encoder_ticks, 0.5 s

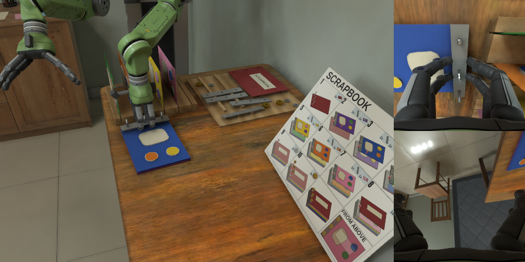R joints 23 -16 57 72 41 -90 -80, 599 -351 203, 64 0 -77, 8 100 6, 126, tips 18 -101 127, 18 101 129, -18 103 128, -18 -101 129. L joints -31 31 30 15 27 -92 72, 546 -79 29, 0 1 -100, -97 -23 0, 23, tips 18 19 146, 18 -20 146, -18 -19 146, -18 20 146. Torso joints 742. Base. Camera 1463 -29 654, -80 11 -59, 13 99 0
2311,1863,2697,2865,2520,1028,1138,126,18,-101,127,18,101,129,-18,103,128,-18,-101,129,1696,2405,2391,2222,2356,1000,2862,23,18,19,146,18,-20,146,-18,-19,146,-18,20,146,742,0,0,2048

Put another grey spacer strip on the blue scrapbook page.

2311,1863,2697,2865,2520,1028,1138,126,18,-101,127,18,103,128,-18,103,128,-18,-102,128,1696,2409,2384,2222,2354,1006,2860,26,18,22,146,18,-21,147,-18,-21,147,-18,22,146,742,0,0,2048
